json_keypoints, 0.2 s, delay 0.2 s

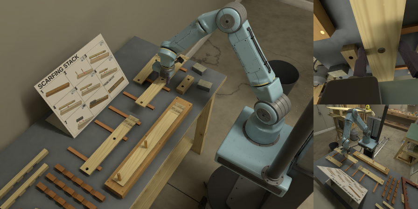R 562 18 85, 0 0 -100, 100 0 0, 54. Base. Camera 27 914 1167, 35 -53 -77, -83 -55 0
{"arm": {"points": [561.5, 17.4, 205.4, 524.9, 17.7, 85.3, 599.1, 17.6, 85.6]}, "base": [0.0, 0.0, 0.000]}

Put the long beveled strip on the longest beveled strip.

{"arm": {"points": [528.0, 97.8, 255.2, 497.8, 98.1, 135.1, 559.0, 98.0, 135.3]}, "base": [0.0, -0.1, 0.000]}
